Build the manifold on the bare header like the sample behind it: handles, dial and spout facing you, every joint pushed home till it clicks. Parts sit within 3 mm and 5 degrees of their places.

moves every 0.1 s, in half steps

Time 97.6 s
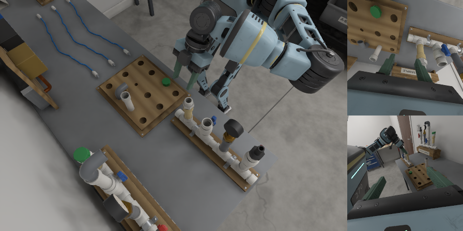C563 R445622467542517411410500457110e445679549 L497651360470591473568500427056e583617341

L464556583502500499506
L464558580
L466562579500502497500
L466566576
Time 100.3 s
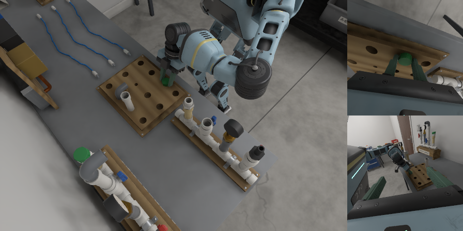C563 R445622467542517411410500457110e445679549 L482690387474592471574500432036e550634348

L500500500500500500464
L502496499
L500478497
L501452494
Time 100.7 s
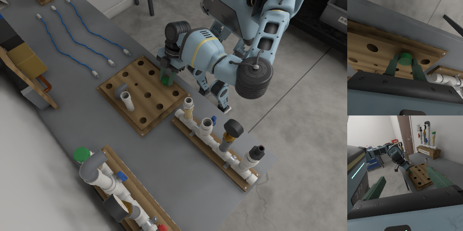C563 R445622467542517411410500457110e445679549 L482687387474592471573500432035e550633348

L507428483
L515414467
L523414449500502500500
L527420439502504499500
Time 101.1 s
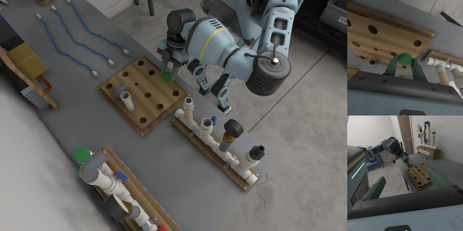C563 R445622467542517411410500457110e445679549 L485669379473592472573500431035e557625345

L531426431502506499500
L533432429500506500500e574470486
L534436427500506500500e570474491
L532436425500506500500e565478495
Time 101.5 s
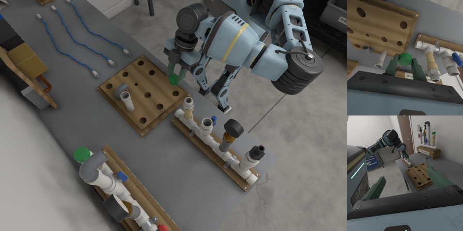C563 R445622467542517411410500457110e445679549 L492655363472592474569500428035e572618342

L536440423e564482496
L537444422499504498500
L536454423
L534468427500500500500
